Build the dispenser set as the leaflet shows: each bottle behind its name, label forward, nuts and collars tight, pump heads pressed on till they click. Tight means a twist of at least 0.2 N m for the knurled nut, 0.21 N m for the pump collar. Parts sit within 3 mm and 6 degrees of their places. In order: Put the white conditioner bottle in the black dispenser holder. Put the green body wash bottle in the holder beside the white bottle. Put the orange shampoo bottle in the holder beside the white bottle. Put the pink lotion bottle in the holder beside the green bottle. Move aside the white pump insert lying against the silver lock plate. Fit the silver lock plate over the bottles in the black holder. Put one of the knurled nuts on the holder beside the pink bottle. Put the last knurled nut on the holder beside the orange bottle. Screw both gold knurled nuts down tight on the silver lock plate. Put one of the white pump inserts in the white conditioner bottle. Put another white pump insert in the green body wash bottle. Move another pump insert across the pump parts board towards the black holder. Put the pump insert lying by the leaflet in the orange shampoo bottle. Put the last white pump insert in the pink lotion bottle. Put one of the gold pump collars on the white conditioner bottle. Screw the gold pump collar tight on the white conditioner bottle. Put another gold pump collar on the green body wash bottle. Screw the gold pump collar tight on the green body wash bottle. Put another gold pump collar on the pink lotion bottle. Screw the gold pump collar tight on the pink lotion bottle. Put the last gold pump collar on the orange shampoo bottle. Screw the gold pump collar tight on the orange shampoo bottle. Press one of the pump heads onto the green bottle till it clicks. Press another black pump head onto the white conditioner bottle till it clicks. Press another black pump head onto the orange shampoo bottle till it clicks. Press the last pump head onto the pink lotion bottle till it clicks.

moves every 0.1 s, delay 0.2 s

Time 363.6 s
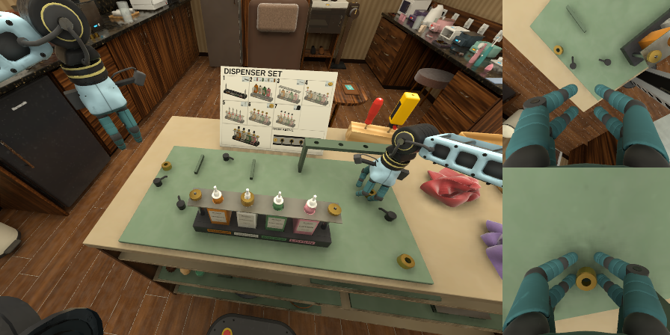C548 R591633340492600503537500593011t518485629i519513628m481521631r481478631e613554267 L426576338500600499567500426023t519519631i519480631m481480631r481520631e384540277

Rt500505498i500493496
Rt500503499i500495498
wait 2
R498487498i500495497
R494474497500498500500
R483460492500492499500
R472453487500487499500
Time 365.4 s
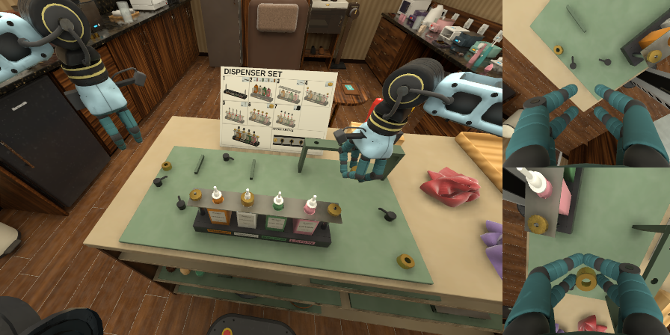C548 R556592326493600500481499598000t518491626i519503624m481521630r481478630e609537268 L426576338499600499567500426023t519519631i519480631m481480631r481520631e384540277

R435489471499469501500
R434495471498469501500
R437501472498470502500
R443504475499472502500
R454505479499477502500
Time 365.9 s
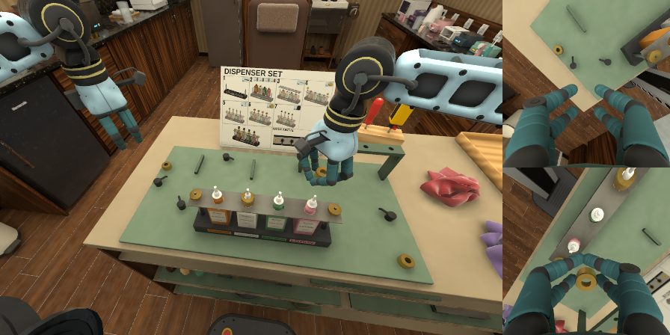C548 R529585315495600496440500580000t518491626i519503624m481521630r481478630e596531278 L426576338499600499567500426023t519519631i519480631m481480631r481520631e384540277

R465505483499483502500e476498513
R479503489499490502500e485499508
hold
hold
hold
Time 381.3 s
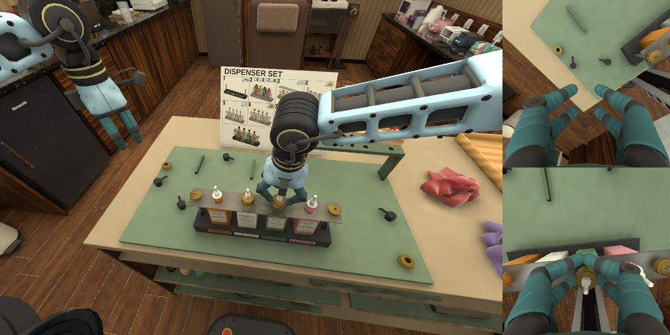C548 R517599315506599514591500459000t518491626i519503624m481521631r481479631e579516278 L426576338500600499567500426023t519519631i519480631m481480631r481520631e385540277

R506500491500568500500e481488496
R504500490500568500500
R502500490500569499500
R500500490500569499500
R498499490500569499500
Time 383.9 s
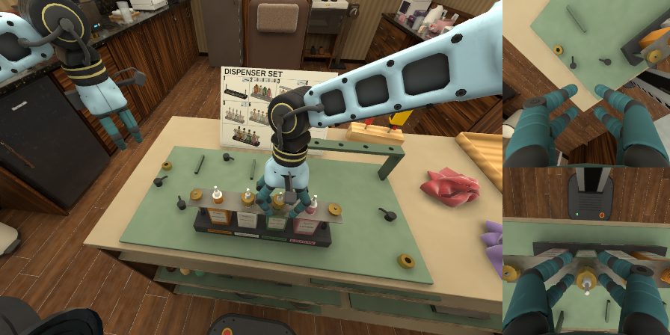C548 R516599306501599485401500490038t518472631i519527631m481528631r481472631e565505272 L426576338500600499567500426023t519519631i519480631m481480631r481520631e385540277

R508500504500432500500m500499500r500501500
R508500505500432500500
R506500506500432500500
R505499508500432500500e508509506
R502499508500432500500e509508505
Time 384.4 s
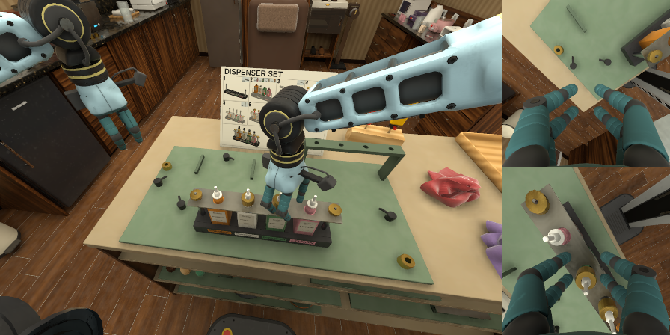C548 R520599309514599494464499407040t518472631i519528631m481529631r481472631e570511276 L426576338500600499567500426023t519519631i519480631m481480631r481520631e385540277

R500499508501431500500e511508504
R498500508501431500500e513510505
R497500507500432500500e515511505
R496500507500432500500e516512504
R494500505500432500500e518514504
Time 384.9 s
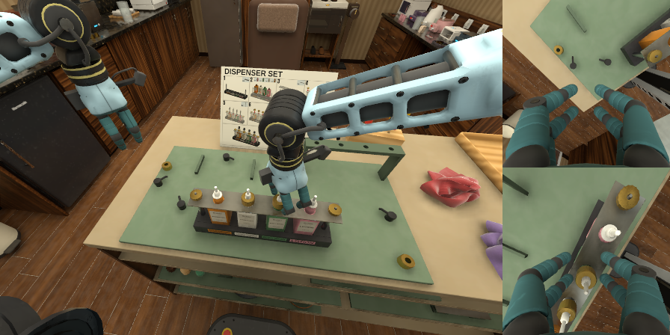C548 R519599313514599508552499415040t518472631i519528631m481528631r481472631e575514278 L426576338500600499567500426023t519519631i519480631m481480631r481520631e385540277

R493500503500431501500e518515504
R492499502500431501500
R492500500500432501500
R492499498501432501500
R492499496501432501500e516519504
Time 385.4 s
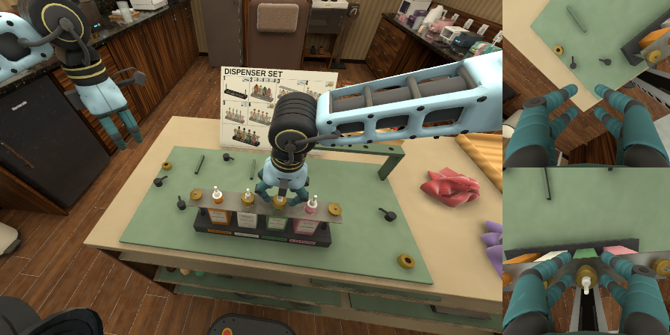C548 R515600315501599515600499500040t518472631i519528631m481528631r481472631e583521280 L426576338500600499567500426023t519519631i519480631m481480631r481520631e385540277

R493499495500431500500e514519504
R494500493500431500500e512520504
R495500492500431500500e510521505
R497500491500432501500e509521505
R498500490500432501500e506520506
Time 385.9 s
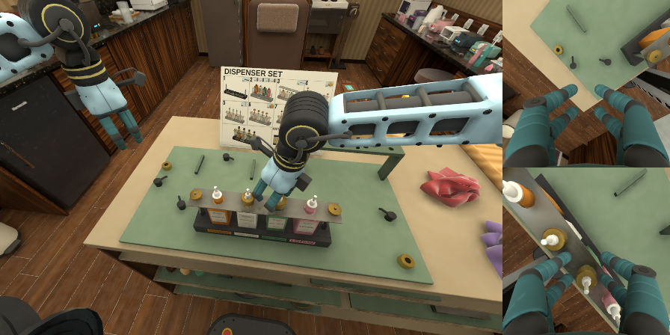C548 R512599313488599509553499585040t518472631i519528631m481528631r481472631e588529281 L426576338500600499567500426023t519519631i519480631m481480631r481520631e385540277

R500500489500431501500e504519506
R502500489500431500500e500518507
R504500490500431500500e498516507
R505500491499433500500e496514507
R506500493499442500500e495511506
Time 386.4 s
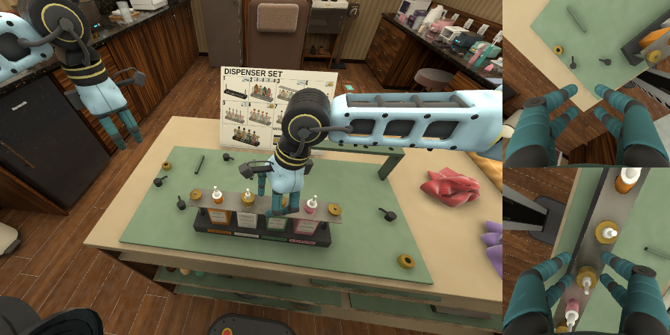C548 R511599309486599494456499590040t518472631i519528631m481528631r481472631e590536284 L426576338500600499567500426023t519519631i519480631m481480631r481520631e384540277

R505499494499453500500
R504499496500471500500
R502500497500485500500
R502500499
hold
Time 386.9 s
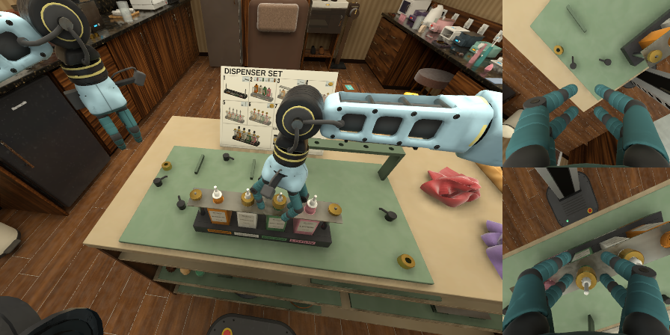C548 R513599307492599486412500547040t518472631i519528631m481528631r481472631e588539285 L426576338500600499567500426023t519519631i519480631m481480631r481520631e385540277

hold
hold
R500500499500501500500t500512500i500488500m500488500r500512500
R500500499500504500500t500504499i500495499m500495499r500506499
R499500500501515500500t500510497i500486496m500486496r500515496
R498499501501528500500t500505500i500495500m500499500r500501500
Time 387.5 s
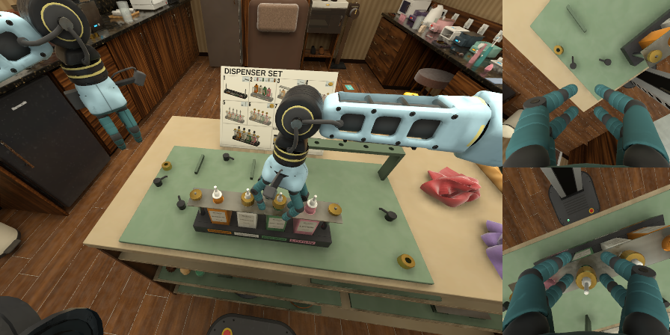C548 R513599307493599486411500546029t518477631i519523631m481524631r481477632e588540286 L426576338500600499567500426023t519519631i519480631m481480631r481520631e385540277

R497499503500544500500t500503501m500501500e504492496
R496499504500557500500t500502501i500500502
R496500506500564500500t500504498i500493497m500489497r500512496
R497500507500567500500t500510495i500483492m500478492r500522491e501485494
R499500508501568501500t500514493i500477488m500472488r500528487e500483493
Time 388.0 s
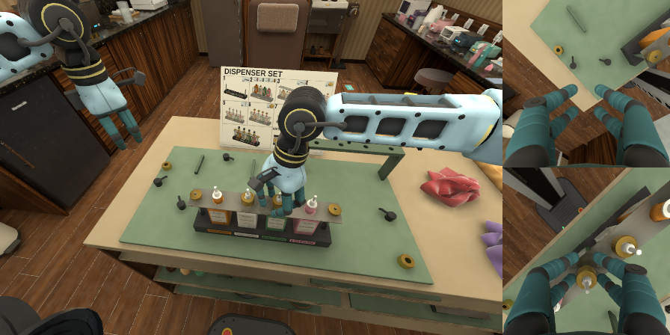C548 R512600309487599492449500586017t518483631i519517631m481524631r481477632e589537284 L426576338500600499567500426023t519519631i519480631m481480631r481520631e384540277

R501499508501569500500t500510495i500483491e498481493
R504499508501569500500i500491495e496481494
R505499507500569500500t500505498i500492496e493481495
R507499506500569500500e490480495
R508499505500569500500e487479495
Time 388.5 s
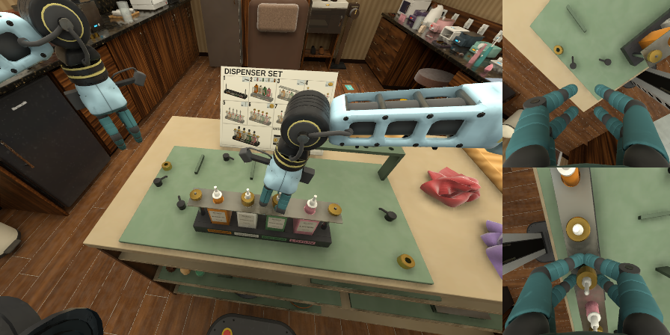C548 R511600313487599507545500589000t518492626i519503625m481521630r481480631e588529281 L426576338500600499567500426023t519519631i519480631m481480631r481520631e385540277

R509499503501569500500
R510499501501569500500
R510499499501569500500
R510499498500569500500
R510500496500569499500e480484497
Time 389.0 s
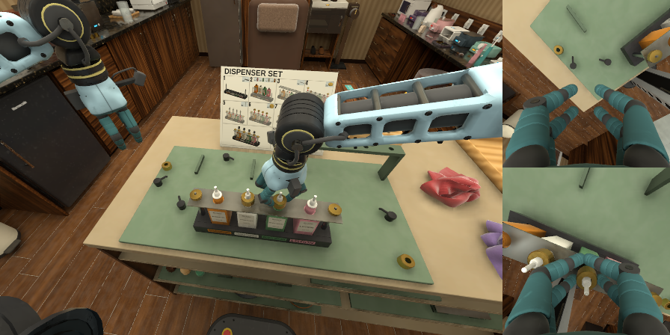C548 R515600315499599515600500508000t518492627i519503625m481521630r481480631e583521279 L426576338500600499567500426023t519519631i519480631m481480631r481520631e385540277

R509500495500569499500e479485497
R508499493500569499500e480486497
R506499491500569500500e482488497
R505499490500569500500
R503499490500569499500
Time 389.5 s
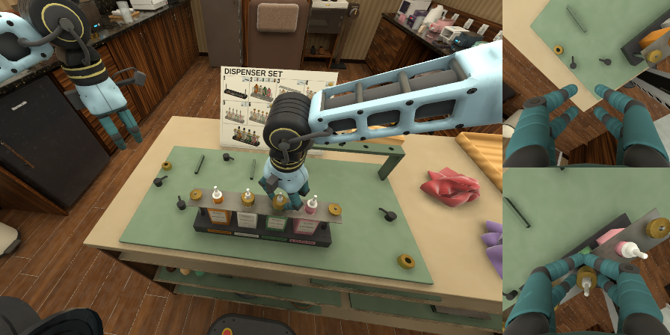C548 R519600313512599508559499419000t518492627i519503625m481521630r481480631e575514278 L426576338500600499567500426023t519519631i519480631m481480631r481520631e385540277

R501499489500568499500
R499500490500568499500
R497500490500568500500
R496499491500569500500e489491493
R495499492500569500500e489490492
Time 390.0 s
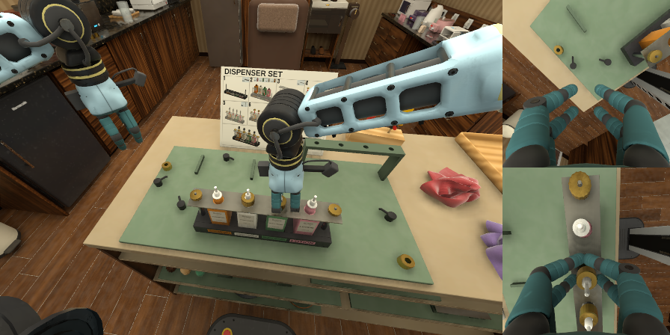C548 R519600309514599494463500407000t518492627i519503625m481521630r481480631e570511276 L426576338500600499567500426023t519519631i519480631m481480631r481520631e385540277

R493499494500569500500e489489491
R492499495500569500500
R492499497500567500500
R493499498500558500500
R495499499500546500500
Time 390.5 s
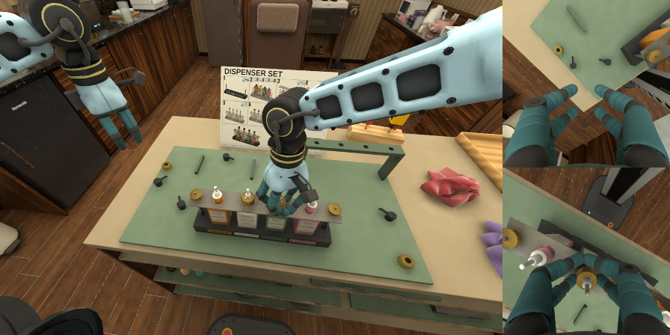C548 R516600306501599485400500493000t518491627i519503625m481521630r481480631e565506272 L426576338500600499567500426023t519519631i519480631m481480631r481520631e385540277

R497499499500529500500
hold
hold
R501499499
hold
